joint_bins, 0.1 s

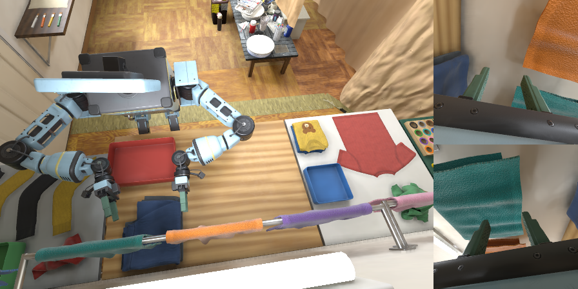R joints 129 39 -103 121 -11 -66 11, 628 -81 1039, 95 29 9, 10 -2 -100, 56. L joints 120 46 -100 123 -5 -77 8, 630 175 970, 100 -2 -8, 8 0 100, 56. Torso joints 322. Base. Camera 773 268 1835, -43 8 -90, 15 99 2

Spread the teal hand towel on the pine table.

131 128 127 129 134 124 128 129 129 128 129 129 129 128 127 129 126 128 128 128
